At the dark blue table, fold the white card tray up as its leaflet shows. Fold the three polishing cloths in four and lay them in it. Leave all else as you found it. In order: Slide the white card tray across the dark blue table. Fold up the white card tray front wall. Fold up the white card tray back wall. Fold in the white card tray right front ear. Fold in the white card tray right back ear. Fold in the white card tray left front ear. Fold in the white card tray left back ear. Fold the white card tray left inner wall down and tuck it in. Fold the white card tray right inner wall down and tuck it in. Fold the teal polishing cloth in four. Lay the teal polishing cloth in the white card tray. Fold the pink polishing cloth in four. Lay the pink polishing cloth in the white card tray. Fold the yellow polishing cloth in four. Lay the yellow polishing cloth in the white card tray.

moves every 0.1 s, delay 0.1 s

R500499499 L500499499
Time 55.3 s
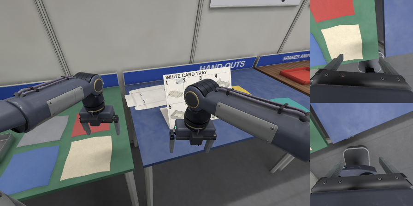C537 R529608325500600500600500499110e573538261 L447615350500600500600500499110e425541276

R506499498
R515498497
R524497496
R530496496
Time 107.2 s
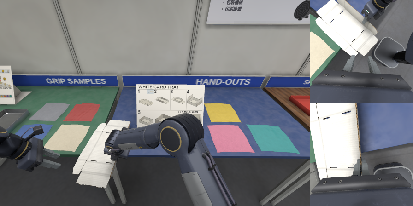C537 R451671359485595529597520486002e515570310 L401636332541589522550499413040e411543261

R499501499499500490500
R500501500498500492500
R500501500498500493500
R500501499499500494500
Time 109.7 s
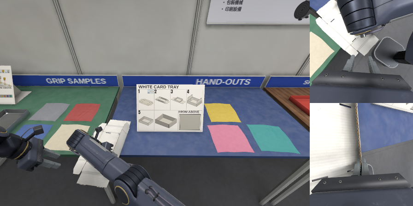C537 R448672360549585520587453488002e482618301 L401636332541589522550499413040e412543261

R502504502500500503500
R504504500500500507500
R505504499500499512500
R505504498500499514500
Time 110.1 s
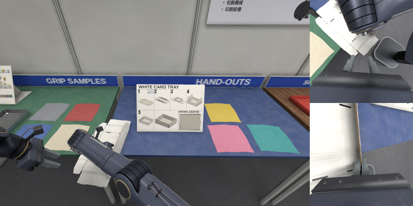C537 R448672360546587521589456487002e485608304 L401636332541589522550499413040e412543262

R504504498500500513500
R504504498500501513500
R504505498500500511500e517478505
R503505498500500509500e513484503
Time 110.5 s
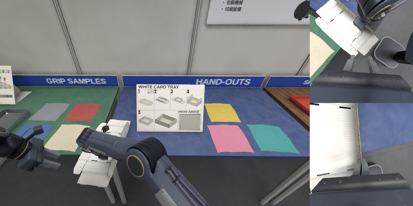C537 R449671360528593523596474487002e495589308 L401636332541589522550499413040e412543262

R502505498499500505500
R502505498
hold
hold
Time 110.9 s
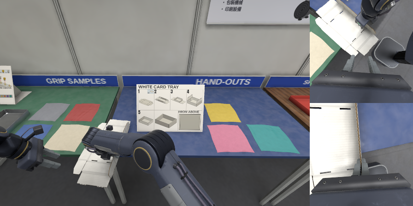C537 R450671360520595524598483487002e499583308 L401636332541589522550499413040e411543261

R503504498499500503500
R505504498499499505500
R506503498498498507500
R507502499498498507500
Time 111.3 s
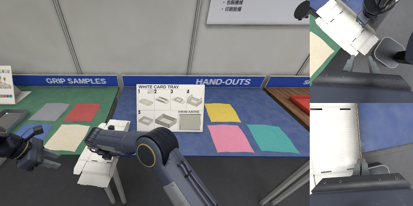C537 R450671360515596525599488488002e501581308 L401636332541589522550499413040e412543261

R509502499499498506500
R512501500499496505500
R515500502499493504500
R518500503499491502500
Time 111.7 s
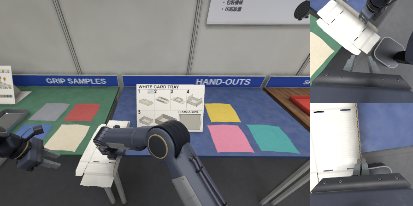C537 R454671360505597525600496493002e508576310 L401636332541589522550499413040e412543261

R520500504499489500500
R521499504499489500500e518493505
R521500505499488500500
R520500506500488500500
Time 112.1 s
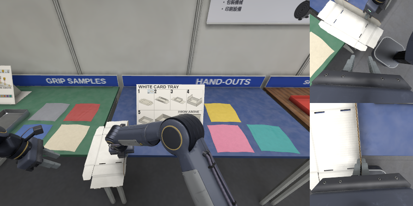C537 R462671362500597525599497510002e517571312 L401636332541589522550499413040e412543261

R520500505500488500500
R520500506499488499500
R519500506500488499500
R518500506500489500500
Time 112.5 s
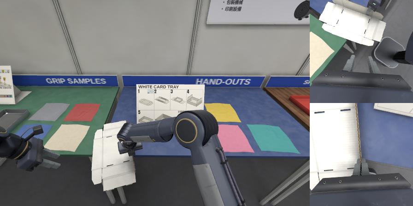C537 R470671365495597525596497528002e526570315 L401636332541589522550499413040e411543261

R517500506499490500500
R516500506500489500500
R515501505500490499500
R514501505500491499500
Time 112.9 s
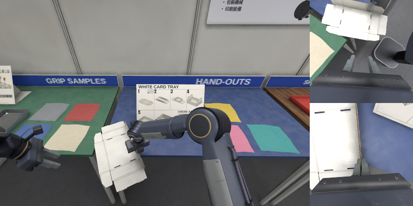C537 R477671367491597524590498544002e535570318 L401636332541589522550499413040e411543261

R513501505500492500500e511502504
R511502505500493500500
R510504504500493499500
R509506504500494499500
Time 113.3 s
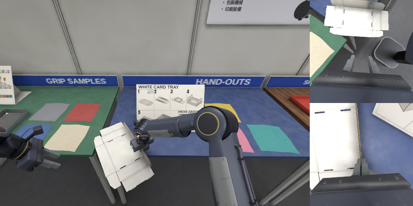C537 R481671370488597522584498554002e541570319 L401636332541589522550499413040e411543261

R507506502
hold
hold
R503506500500500499510
R503505500500500499523
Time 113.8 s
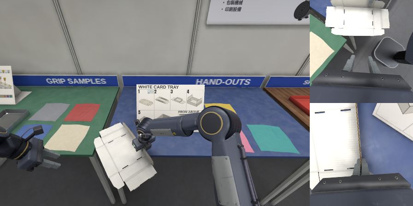C537 R483671371487597521582498558002e544571320 L401636332541589522550499413040e411543262

R503504500
R503503499501500499538
hold
R500498499500500500535
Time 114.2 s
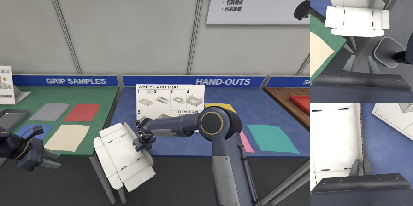C537 R483672370487597522582498558022e544571320 L401636332541589522550499413040e411543261

hold
R500497499
hold
hold
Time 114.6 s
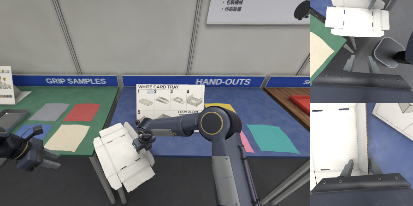C537 R483672370487597521581498558050e544571320 L401636332541589522550499413040e411543261

hold
L502501500503501500500
L503504501506503500500
L503506502507504501500
L503506503508504501500
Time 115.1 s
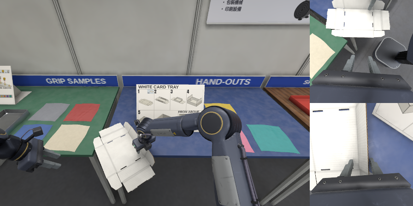C537 R483672370487597521582498558050e544571320 L401637332541588525548503412040e411543261

L503506503509504500500
L504507502510505500500
L504508503511506500500
L504508503512506500500
